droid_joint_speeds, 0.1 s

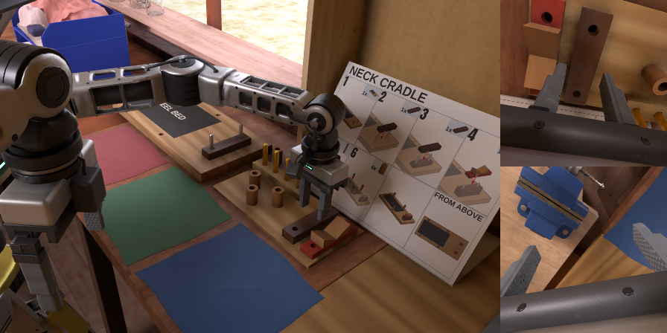R joints 140 46 -100 117 -48 98 -109, 302 -159 1155, 0 0 -100, 0 100 0, 110. L joints 94 23 -96 49 -84 89 -111, 599 211 950, 0 0 -100, -68 74 0, 41. Torso joints 391. Base. Camera 520 -501 1517, -6 83 -56, 100 8 1

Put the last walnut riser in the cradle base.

[0.00, 0.00, 0.00, 0.00, 0.00, 0.00, 0.00, 0.00, -0.10, 0.00, -0.02, -0.01, -0.03, -0.10, -0.01, 0.63, 0.000, 0.000, 0.000, 0.00]
